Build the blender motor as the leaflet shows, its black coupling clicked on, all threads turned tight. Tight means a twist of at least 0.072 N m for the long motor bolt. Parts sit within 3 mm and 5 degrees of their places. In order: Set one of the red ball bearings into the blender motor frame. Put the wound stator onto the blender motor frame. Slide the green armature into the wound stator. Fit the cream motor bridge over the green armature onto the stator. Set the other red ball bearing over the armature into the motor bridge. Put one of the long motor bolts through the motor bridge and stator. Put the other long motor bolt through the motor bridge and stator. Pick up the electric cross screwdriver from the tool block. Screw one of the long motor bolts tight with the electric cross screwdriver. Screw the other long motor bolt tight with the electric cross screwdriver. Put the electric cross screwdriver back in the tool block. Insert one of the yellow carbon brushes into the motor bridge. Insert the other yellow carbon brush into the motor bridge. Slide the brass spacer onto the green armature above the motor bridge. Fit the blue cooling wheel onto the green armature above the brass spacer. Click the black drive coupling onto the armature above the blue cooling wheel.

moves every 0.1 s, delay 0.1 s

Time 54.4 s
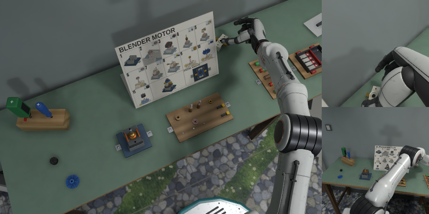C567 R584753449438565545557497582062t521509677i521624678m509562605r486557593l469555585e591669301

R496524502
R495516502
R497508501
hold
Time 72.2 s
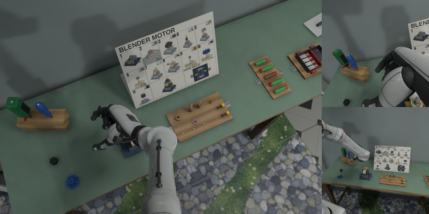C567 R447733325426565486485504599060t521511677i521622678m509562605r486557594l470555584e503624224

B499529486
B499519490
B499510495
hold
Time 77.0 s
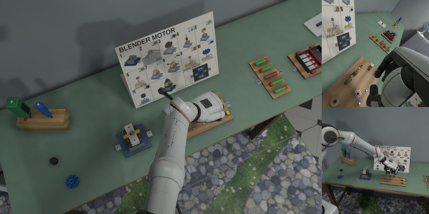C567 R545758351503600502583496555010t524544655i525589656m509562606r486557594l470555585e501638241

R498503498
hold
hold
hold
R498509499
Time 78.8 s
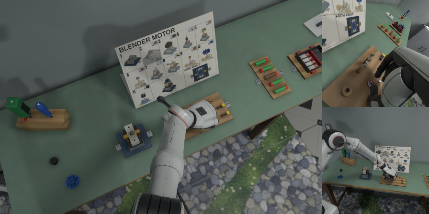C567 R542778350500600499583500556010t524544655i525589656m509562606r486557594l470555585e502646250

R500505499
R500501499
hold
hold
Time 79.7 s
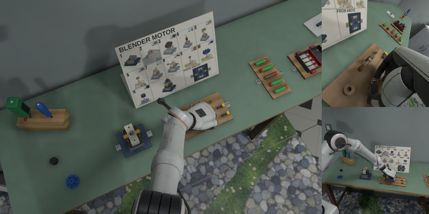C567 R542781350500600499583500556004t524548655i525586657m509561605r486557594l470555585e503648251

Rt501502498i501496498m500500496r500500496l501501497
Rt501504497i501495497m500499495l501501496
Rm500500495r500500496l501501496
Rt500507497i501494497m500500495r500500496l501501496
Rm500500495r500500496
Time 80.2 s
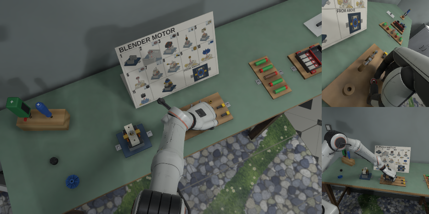C567 R542781350500600499583500556004t525547654i525585657m509561600r486557590l470556581e503648251

Rm500500496r500500496l500501497
Rm500500496r500501496l500500497
Rm500500496r500501496l500501497
R499493499m500500496r499501496l500501497
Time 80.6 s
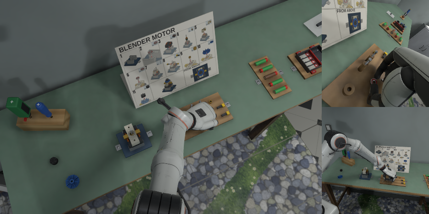C567 R542781350500600499583500556004t524547654i525585657m509561595r486557585l470558577e503648251

R498482498501499500500
R490471496t501506498m500502498r499501497l500501497
R478466492501497500500
R467464490501495500500
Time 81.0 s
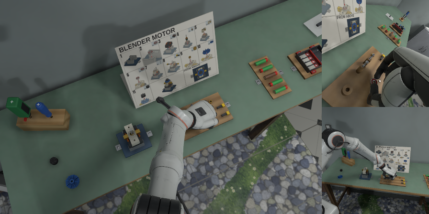C567 R541776350500600500582499557004t524547654i525585657m509561591r486558582l469559574e501644248

R460465487500495500500m500501499r500502499
R456469486500494500500
R454471486500493500500
R453473486499493501500
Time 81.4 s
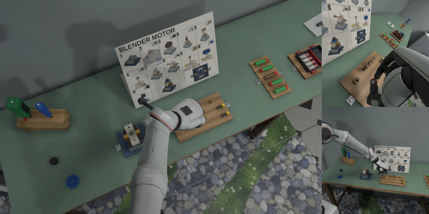C567 R524759345501600503578497563006t525547655i525585657m509564590r486560580l469559572e494633236

R453475486499493501500
R452477485499492501500
R452479484499492501500
R452481485499492501500
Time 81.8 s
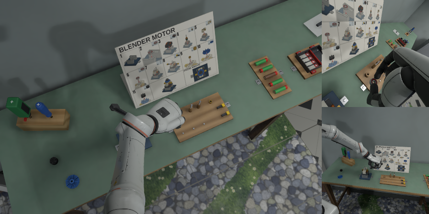C567 R506749340501600503571497570006t525547655i525585657m509564589r486560579l469559572e488626225

R453484485499492501500
R457492487498492501500
R464500489498493501500
R476508493497495501500
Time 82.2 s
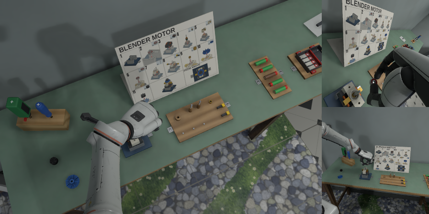C567 R486742333501600503563497578006t525547655i525585657m509564589r486560579l469559572e484622216

R489513496
R497512499
R501506499
hold
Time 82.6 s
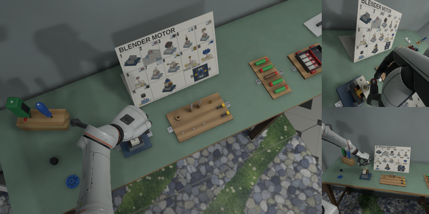C567 R477746331501600500558499581006t525547655i525585657m509564589r486560579l469559572e482623218

R501499499500500500500
R500499499
hold
R501500499
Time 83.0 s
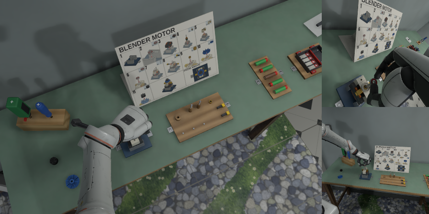C567 R477747331501600500558500581006t525547655i525585657m509564589r486560579l469559572e482623218

R501503499499500500500
R501505499498500501500
R501504499
R501503499
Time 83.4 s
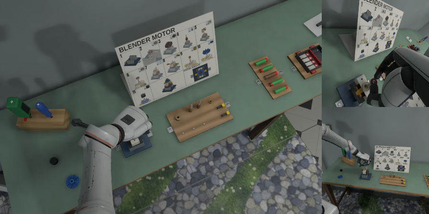C567 R477748331501600499558501581006t525547655i525585657m509564589r486560579l469559572e482624219

R500503499
R500504499
R500504499
R500504499
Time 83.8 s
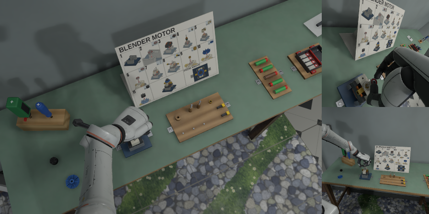C567 R477750331500600498558502581006t525547655i525585657m509564589r486560579l469559572e481624220

R500504499
R500505499
R500505499
R501504498
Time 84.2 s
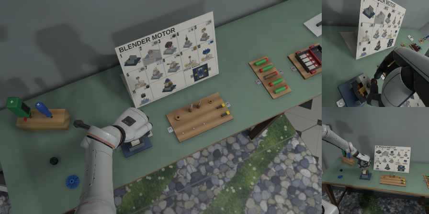C567 R477752331500600498558502581006t525547655i525585657m509564589r486560579l469559572e481625222

R501504498
R500504499
R500504499
R500504499
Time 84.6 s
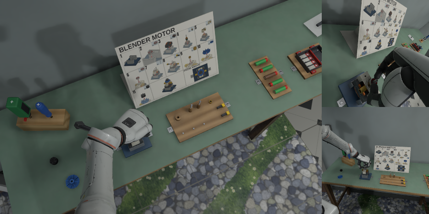C567 R477755331500600498558502581006t525547655i525585657m509564589r486560579l469559572e481625223

R500504499
R500504499
R501504499
R501504499
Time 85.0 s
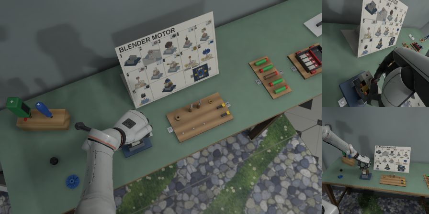C567 R477757331500600498558502581006t525547655i525585657m509564589r486560579l469559572e480626224

R501503499
hold
hold
hold
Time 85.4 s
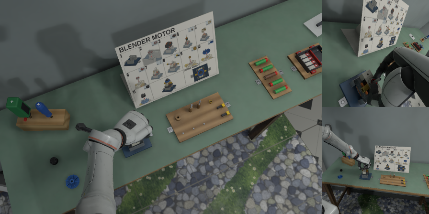C567 R477758331500600498558502581006t525547655i525585657m509564589r486560579l469559572e480626225

Rt500503499i500497499
Rt500499500i500499500
R500498499i500501500
Rt500498500i500502500
Rt500498500i500503500
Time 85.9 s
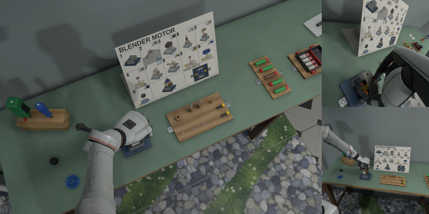C567 R477758330500600498558502581006t525547655i525585657m509564589r486560579l469559572e480626225

hold
Rm500500501r500500501l500500501
Rm500499507r500497504l500499502
Rm500497510r500498509l501497508
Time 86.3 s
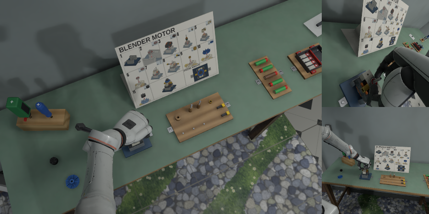C567 R477758330500600498558502581010t525545655i525587657m509564590r486560580l469559573e480626225

Rm500498511r500499506l501498505
R501494499t500501500m500500508r500499504l501498508
R501484499m500500503r500500503l501499506
R501477499m500500503
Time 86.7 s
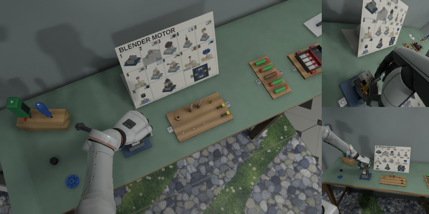C567 R477757330500600498558502581008t525545655i525588657m509562602r486557588l469556581e480626224

R500476499m500500503r500500503
R500483499r500500503
R500492500r500500503
Rr500500503
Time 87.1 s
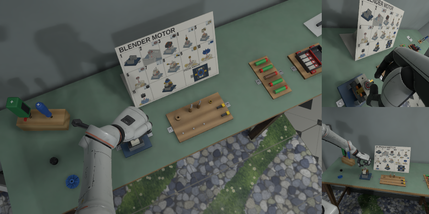C567 R477748330500600498558501581008t525545655i525588657m509561605r486557592l470555584e482624219

R501500499
hold
hold
R505494501503502500500t500502500i500498500
R511489504506505500500t500502499i500497499m500500499r500500499
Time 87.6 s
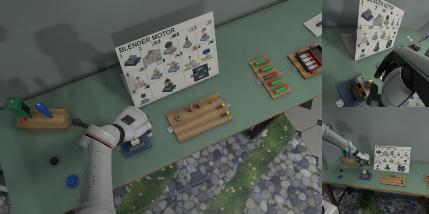C567 R477748331500600498558502581008t525545655i525588657m509562605r486557594l470556584e482624219

R518488507508509500500t500502500i500498500m499500500r499500500
R524490511510511501500t500502499i500498499r500500499
R528493513511512501500t500501500i499500500r500500501
R529496513512513501500i499500500
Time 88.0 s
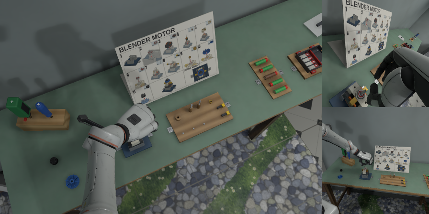C567 R484744335500600510567493574005t525548654i525586657m509561605r486557594l470555584e483623218

R528498514513513501500i500500501
R528499513513513502500
R528500513513512502500
R529501513514511502500i500500499
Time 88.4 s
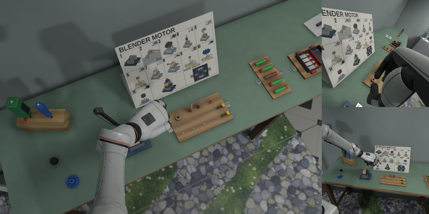C567 R496743342500596528581484557004t525548654i525586657m508561605r486557594l470556584e485624221

R528502513514511503500
R528503512514511504500
R528504513515510505500
R529506513515509506500
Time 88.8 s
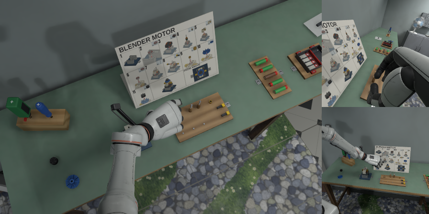C567 R509743350501589546590479539004t525548654i525586656m508561605r486557594l470556584e487626226

R528507513515508507500
R529508514515508507500
R530511514514508508500
R531514514514508509500
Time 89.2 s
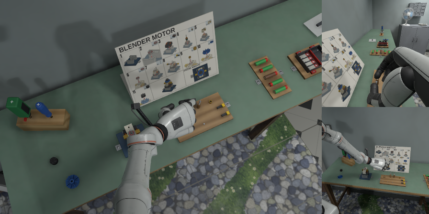C567 R520746356499578562595481525004t525548654i525586656m508561605r486557594l470556584e490631233

R529517513513507509500
R526521512512505509500
R519524508509504509500
R513525504506503508500
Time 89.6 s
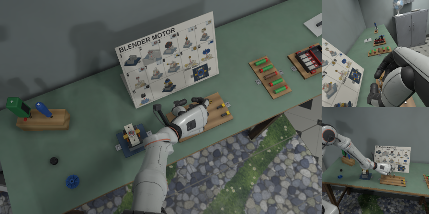C567 R534753364496563578599493511004t525548654i525586656m508561605r486557594l470556584e496638243

R506521502504502504500
R502516500
R499508499
hold
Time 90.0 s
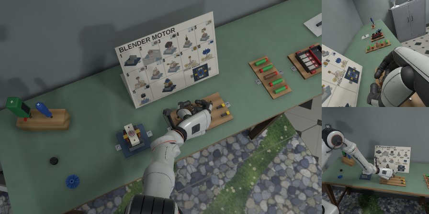C567 R537762366494557582600500508004t525548654i525586656m508561605r486557594l470556584e499645249

hold
hold
R500508499500500501500
R500518499
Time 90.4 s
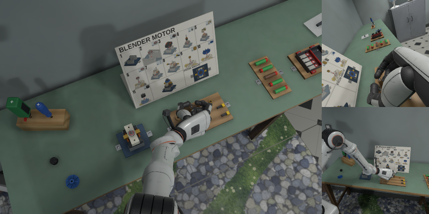C567 R537763366494557582600499508004t525548654i525586656m508561605r486557594l470556584e499645250

R501520499
R500514499
R500507498
hold
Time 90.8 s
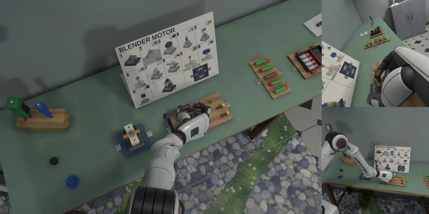C567 R537771366493558582600500508004t525548654i525586656m508561605r486557594l470556584e500650254

hold
Rt500502500i501498500
Rt500504500i501495500
hold
Rt499504500i500495500
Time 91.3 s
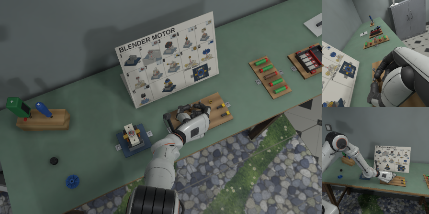C567 R537771366493558582600500508000t525551654i526583657m508561605r486557594l470556584e500650254

Ri500495500
Rt500503500i500495500
Rt500503500i500495500
Rt500504500i500495500
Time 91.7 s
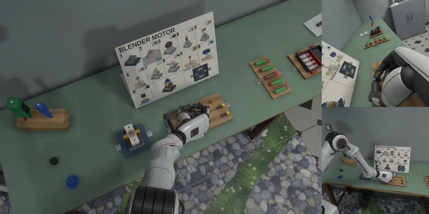C567 R537771366493558582600500508000t524554655i526578657m508561605r486557594l470556584e500650254

Rt500500499i500499499r500500499
Rt501501498i501497497m500501499r500500498l500500499
Rt501504497i501495496m501500495r500500496l501500496
Rr500500496
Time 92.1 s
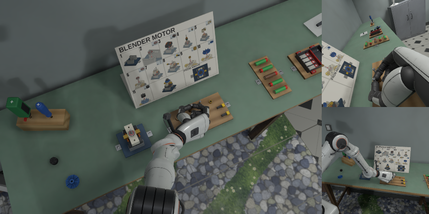C567 R537771366493558582600500508000t524555654i527576656m509562604r486557593l470556584e500650254

Rm500500495r500500496l501501496
Rm500500495r500500496l501501496
Rt501505498r500500496
Rm500500496r500501496l500501497
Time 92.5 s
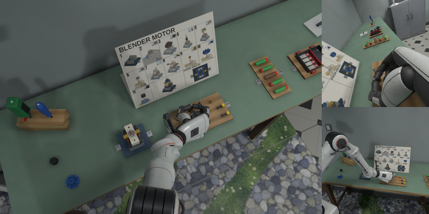C567 R537771366493558582600500508000t525555654i527576656m509562597r486557588l470557578e500650254

Ri501496498m500500496r500501496l500501497
R500497499i501495498m500500496r499501496l500501497
R500488499m500500496r499501496l500501497
R499478499m500501497
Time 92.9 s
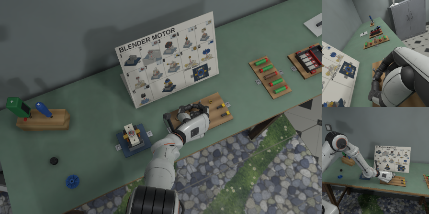C567 R537770366493558581600500508000t525555654i527575656m509562593r486558583l470558575e500650254

R495467497501497499500t501506498r500502498l500501498
R490461494502494498500i501494497m500502498r500502498l500501499
R479464489502489498500
R468471486502485498500t501506497r499502499
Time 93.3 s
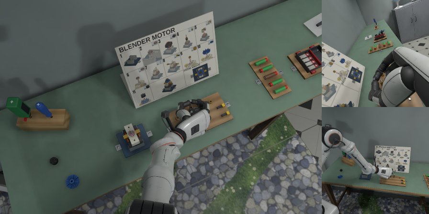C567 R534756364490556582599498514000t525556654i527575656m509564589r486560580l469559572e499642247

R464478484502483499500
R464483484502482499500
R465486484502481500500
R464487484502481501500
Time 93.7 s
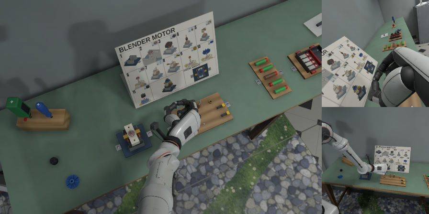C567 R517747357471555578592495538000t525556654i527575656m509564589r485561580l469559572e497633236

R465489484501481501500
R465491485500481501500
R465492485500481501500
R464493485500481501500
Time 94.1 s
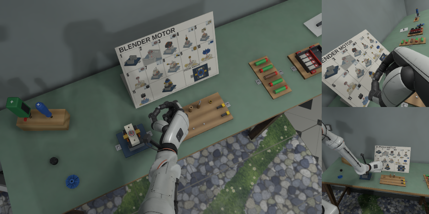C567 R502743351453554570581495558000t525556654i527575656m509564589r485561580l469559572e497628228

R464493486499481500500
R463495485498481500500
R464498486498482500500
R467503487497483500500
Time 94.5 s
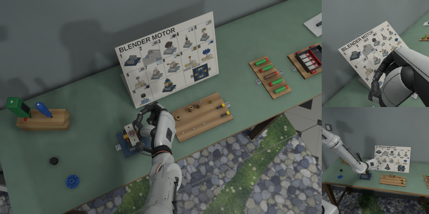C567 R484740343435555552560496580000t525556654i527575656m509564589r485561580l469559572e497626224

R472507490496485500500
R479512492496489500500
R489514495498493501500
R496514498499497501500
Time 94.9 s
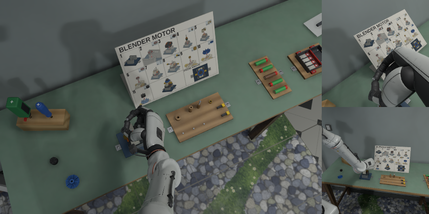C567 R472744339427558536544500590000t525556654i527575656m509564589r485561580l469559572e497626225

R500507500
R500502499
hold
hold
R501502499
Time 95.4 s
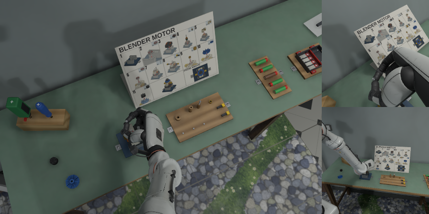C567 R472747339426557535543501590000t525556654i527575656m509564589r485561580l469559572e498628228

R501504499
R500503499500500501500
R500501499
R500501499
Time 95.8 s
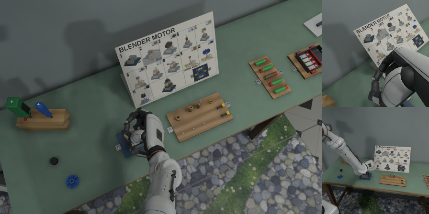C567 R472748339426557535543501590000t525556654i527575656m509564589r485561580l469559572e498629230

R500501499
R500501499
R500501499
hold
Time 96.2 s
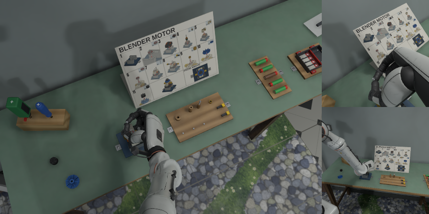C567 R472749339425557535543501590000t525556654i527575656m509564589r485561580l469559572e498629230

hold
hold
R500501499
R501503499
R501504500
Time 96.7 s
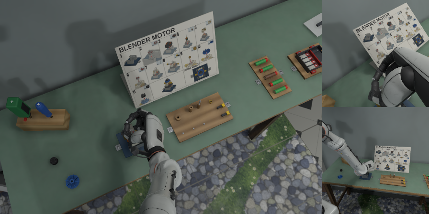C567 R472750339425557535543501590000t525556654i527575656m509564589r485561580l469559572e498630231

R501504500
R501505499
R501505499
R501504500
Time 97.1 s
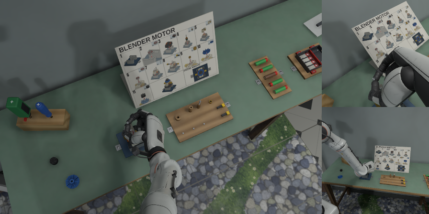C567 R472752339425557535543501590000t525556654i527575656m509564589r485561580l469559572e499631233

R500504500
R500505499
R500505499
R500504499
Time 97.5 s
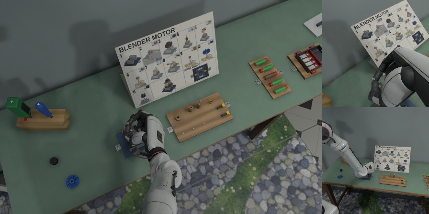C567 R472754339425557535543501590000t525556654i527575656m509564589r485561580l469559572e499632235

R500504499
R500503499
hold
hold
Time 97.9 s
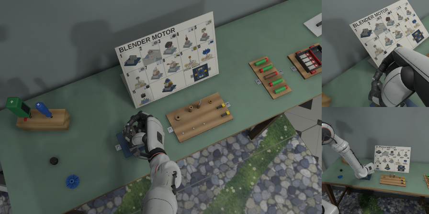C567 R472757339425557535543501590000t525556654i527575656m509564589r485561580l469559572e499633236

hold
Rt500503499i500497499
Rt501500500i500499500
Rt500499500i500501500
Rt500498500i500502500
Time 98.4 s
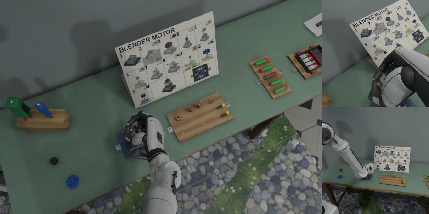C567 R472757339425557535543501590000t525555654i526576657m509564589r485561580l469559572e499633236

Rt500498499i500502499
Rt500497499i500503499
Rt500494500i499507500m500498506r500499502l501497503
Rt500494501i499507501m500499508r500497509l501496505
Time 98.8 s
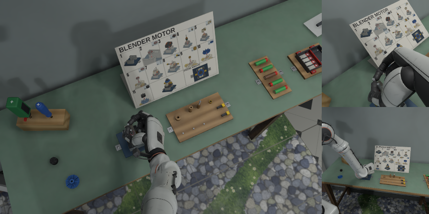C567 R472757339425557535543501590000t525553654i526578656m509564589r485561580l469559572e499633236

Rt500496501m500499508r500499507l501497508
Rt500499500m499500509r500499504l501499507
Rm500500503r500500503l501499504
Rt500501500m500500503r500500503l501500503
